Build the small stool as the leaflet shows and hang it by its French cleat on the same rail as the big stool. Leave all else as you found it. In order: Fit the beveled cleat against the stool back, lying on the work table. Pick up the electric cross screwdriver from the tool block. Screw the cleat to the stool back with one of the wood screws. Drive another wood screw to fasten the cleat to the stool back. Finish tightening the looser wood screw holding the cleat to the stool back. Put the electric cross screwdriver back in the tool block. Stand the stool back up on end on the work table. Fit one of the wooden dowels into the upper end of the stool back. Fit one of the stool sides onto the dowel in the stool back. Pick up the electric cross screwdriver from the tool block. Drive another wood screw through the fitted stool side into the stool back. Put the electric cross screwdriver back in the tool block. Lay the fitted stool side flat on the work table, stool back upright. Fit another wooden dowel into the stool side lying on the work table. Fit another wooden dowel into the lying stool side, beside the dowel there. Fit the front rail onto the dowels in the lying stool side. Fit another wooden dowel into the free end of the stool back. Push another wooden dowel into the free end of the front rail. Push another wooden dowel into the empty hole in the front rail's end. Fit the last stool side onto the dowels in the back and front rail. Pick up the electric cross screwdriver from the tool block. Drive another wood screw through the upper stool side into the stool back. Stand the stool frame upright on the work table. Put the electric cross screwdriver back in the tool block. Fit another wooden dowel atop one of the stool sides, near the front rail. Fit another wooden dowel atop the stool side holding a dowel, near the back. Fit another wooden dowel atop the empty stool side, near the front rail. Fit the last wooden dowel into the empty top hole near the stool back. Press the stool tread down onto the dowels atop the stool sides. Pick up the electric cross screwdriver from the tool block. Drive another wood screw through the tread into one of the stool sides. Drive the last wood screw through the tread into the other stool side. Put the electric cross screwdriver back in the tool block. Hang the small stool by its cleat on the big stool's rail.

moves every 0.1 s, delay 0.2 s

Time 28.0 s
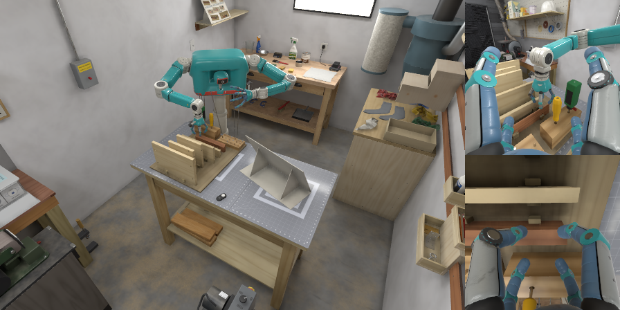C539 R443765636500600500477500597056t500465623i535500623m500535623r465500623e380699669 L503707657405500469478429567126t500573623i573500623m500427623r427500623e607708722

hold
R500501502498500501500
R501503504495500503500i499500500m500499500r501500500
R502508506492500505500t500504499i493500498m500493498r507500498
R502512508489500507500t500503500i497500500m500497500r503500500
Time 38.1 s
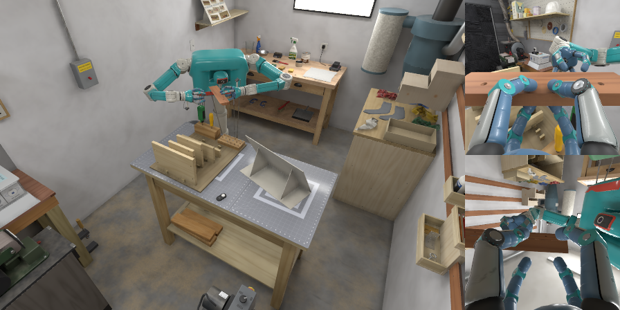C539 R452707655591520536485436575050t500468623i531500623m500532623r468500623e355714690 L486698651406500466476429566024t500518622i519500622m500481622r481500622e596700706

R497519466482492523500t500498500i502500500m500502500r498500500 L540481505499502500500t500480489i474501484m499528483r527501483e515513524
R498519466482493523500 L529486503i474501484r527501483e510508517
R498520466482493523500t500498500i502500500m500502500r498500500 L518491502500501501500t500481489i474501484e507500510
R498520466482492523500 L508494501i474501484e503500504
R498520466482492523500t500498500i502500500m500502500r498500500 Le500502501
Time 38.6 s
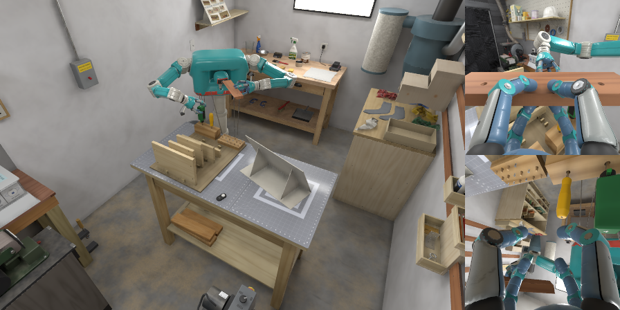C539 R450719636567567533494460592054t500466623i534500623m500534623r466500623e368700675 L507689653405500468477429567024t500518622i518500622m500481622r481500622e607703720

R499520466481492523500
R499521467481492523500i502500500m500502500r498500500
R499522467482492523500t500499500
R499522467482493523500t500498500i502500500r498500500
R499522467481492523500t500499500m500501500r499500500
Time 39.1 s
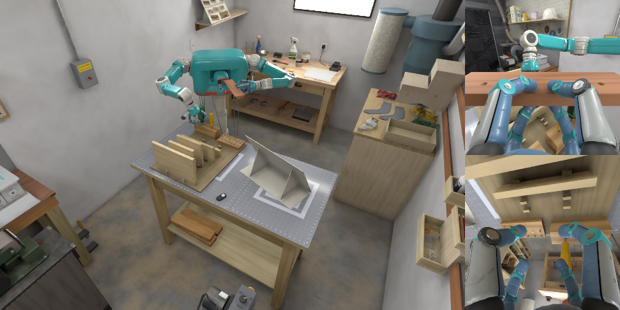C539 R448732616527595513490490599059t500464623i536500623m500536623r464500623e386689666 L508689653405500469478429567024t500518622i518500622m500481622r481500622e608703721

R499522468482492522500
R499524476487495516500
R498525486492497508500
R498517495496498503500
R499506499
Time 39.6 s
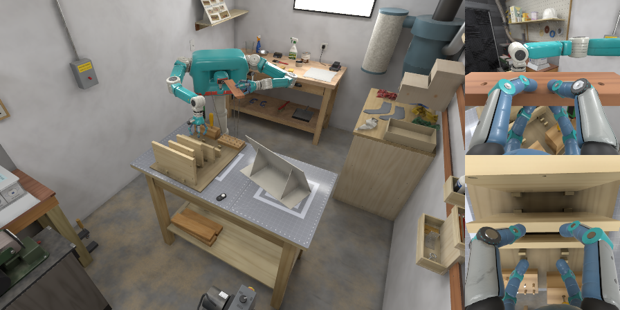C539 R446744599491599486477512597061t500463623i537500623m500537623r463500623e404688664 L508689652405500469478429567024t500518622i518500622m500481622r481500622e608703721

hold
hold
hold
hold
R498502500500501500500
